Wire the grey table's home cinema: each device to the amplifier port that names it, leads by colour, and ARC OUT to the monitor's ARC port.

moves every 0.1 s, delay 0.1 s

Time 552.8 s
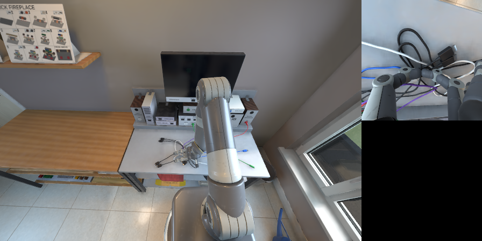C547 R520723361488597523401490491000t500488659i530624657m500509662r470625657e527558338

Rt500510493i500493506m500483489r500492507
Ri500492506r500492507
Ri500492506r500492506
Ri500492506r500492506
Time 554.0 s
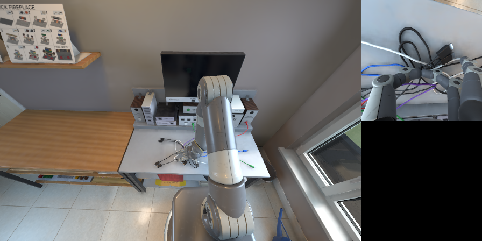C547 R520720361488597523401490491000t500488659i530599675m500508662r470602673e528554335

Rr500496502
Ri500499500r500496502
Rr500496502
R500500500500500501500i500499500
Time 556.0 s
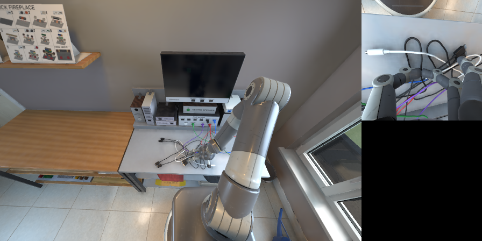C547 R539719355478596515403477505000t500488659i530594676m500508662r470594676e567555330

hold
R507501500498503499500
R513503499496506499500
R513506498497505499500
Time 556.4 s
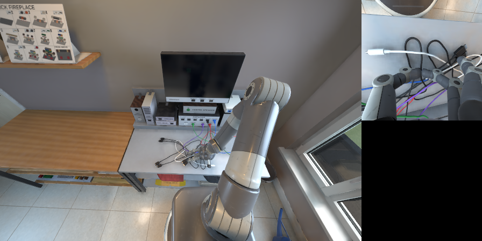C547 R541719355480597514403478508000t500488659i530594676m500508662r470595676e569556330

R510507499
R504505500
Ri500501500
Rt500506495i500508497m500490492r500508496
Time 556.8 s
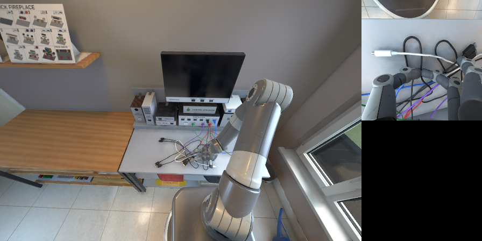C547 R544722354481597513403479512000t500488659i530594676m500508662r470595676e570557331

Rt500498497i500520489m500501496r500520489
Rt500492498i500522487m500509498r500520488
Rt500491499i500519487m500511499r500516490
Rt500492501i500514489m500510501r500515489
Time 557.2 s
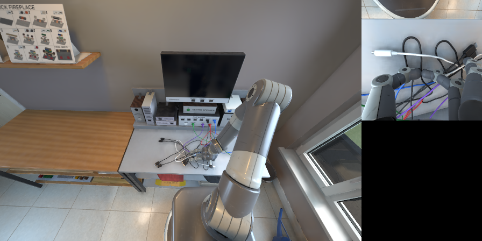C547 R544722354481597513403479512005t500484657i530614666m500512659r470612667e570557331

Rt500496501m500505501
Rm500501501
hold
Rm500499500
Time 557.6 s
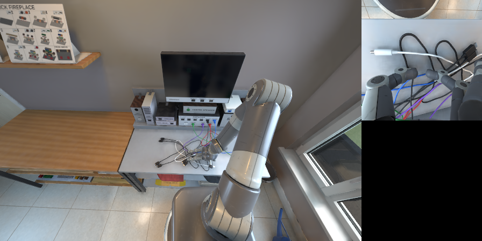C547 R544722354481597513403479512018t500479658i530624657m500519660r470624657e570557331

R500498500t500501500
R500490500
R499483500500502500500
R495481501499508499500
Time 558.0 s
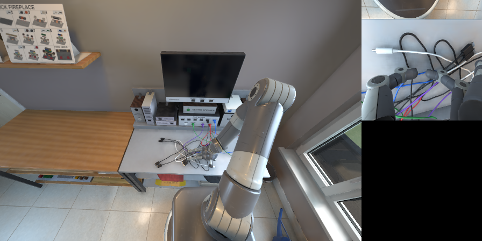C547 R544717354481597513403479513016t500479658i530624657m500519660r470624657e570554327

R489484503498514499500
R483488505497521498500
R480492505496526497500
R477493506496527497500
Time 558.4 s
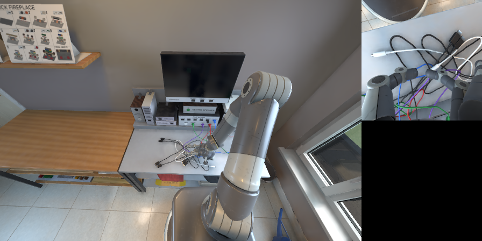C547 R537712356488598514411483542016t500479658i530624657m500519660r470625657e555548327

R477494507497528497500
R478493507497529496500
R477493507496529496500
R477493507496528497500
